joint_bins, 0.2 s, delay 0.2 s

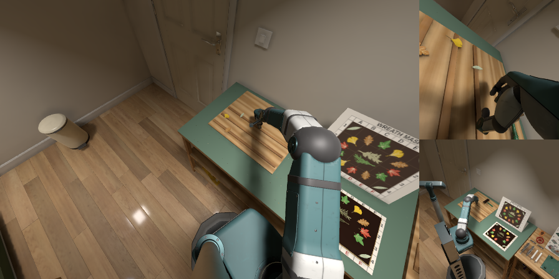R joints -50 59 76 8 -17, 510 537 51, 15 -9 -98, 45 89 -2, 21, tips 16 22 106, 17 72 107, 6 43 74. Torso joints 653. Base. Head 58 60. Camera -25 230 788, 27 42 -87, 85 -53 0

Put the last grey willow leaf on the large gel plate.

122 149 87 147 134 56 128 128 128 128 128 128 128 128 128 128 128 128 128 128 128
